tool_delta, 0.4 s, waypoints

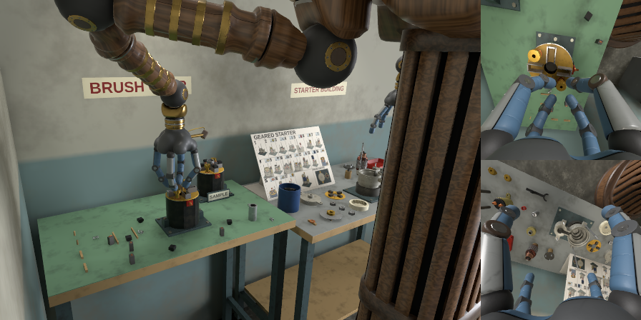R 701 313 1468, 0 100 0, -99 0 -16, 195, tips 0 -110 179, 109 0 179, 0 109 179, -109 0 179. L -192 404 997, 0 100 0, 100 0 -8, 35, tips 0 28 179, 27 -1 179, 0 -27 179, -28 0 179. Base. Camera 1373, 1 31 95, 100 -3 0

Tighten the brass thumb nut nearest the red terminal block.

R500500500500500500500t500500500i500500500m500500500r500500500 L500500517500500412500t500500500i501500499m499500500r500500500 B500500500
